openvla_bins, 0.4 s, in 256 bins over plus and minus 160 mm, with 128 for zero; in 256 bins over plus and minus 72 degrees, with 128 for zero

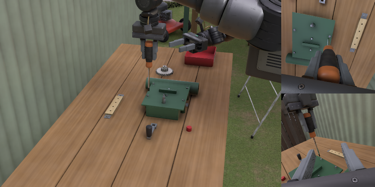R 146 -190 1410, -84 28 -47, -55 -41 73, 54. L 31 -137 1259, 1 86 52, -96 -14 26, 29. Base. Camera 721, -1 -87 -49

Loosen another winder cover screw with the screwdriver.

128 128 128 128 128 128 126 144 130 124 129 197 167 1 128 128 128
